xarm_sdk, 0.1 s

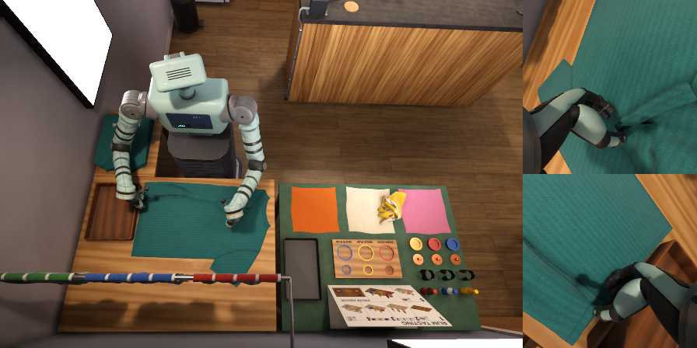R 343 -272 53, -61 0 -79, 79 1 -61, 35, tips 13 16 105, 18 63 105, 3 63 105. L 440 197 52, -44 23 -87, -77 40 50, 35, tips 13 -16 104, 17 -64 105, 3 -64 105. Base. Camera 761 280 1495, -37 3 -93, -2 100 4
right.set_servo_cartesian([343.4, -272.3, 52.6, -142.4, -0.2, 90.7])
right.set_gripper_position(367)
right.move_thumb(12.8, 15.7, 104.5)
right.move_index(17.9, 63.2, 105.4)
right.move_middle(3.4, 63.1, 105.4)
left.set_servo_cartesian([440.0, 196.6, 51.8, 149.9, -0.1, -117.8])
left.set_gripper_position(372)
left.move_thumb(12.8, -15.8, 104.2)
left.move_index(17.4, -63.6, 105.4)
left.move_middle(3.1, -63.6, 105.4)
base.move(0.0, 0.0, 0.0)

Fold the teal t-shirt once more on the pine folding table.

right.set_servo_cartesian([371.1, -272.2, 77.4, -147.3, -0.1, 90.7])
right.set_gripper_position(366)
right.move_thumb(12.8, 15.4, 104.5)
right.move_index(17.9, 63.4, 105.5)
right.move_middle(3.4, 63.4, 105.6)
left.set_servo_cartesian([465.5, 191.0, 76.8, 154.5, 0.4, -117.7])
left.move_thumb(12.7, -15.9, 104.2)
left.move_index(17.2, -64.5, 105.3)
left.move_middle(3.1, -63.6, 105.3)
base.move(0.2, 0.0, 0.0)
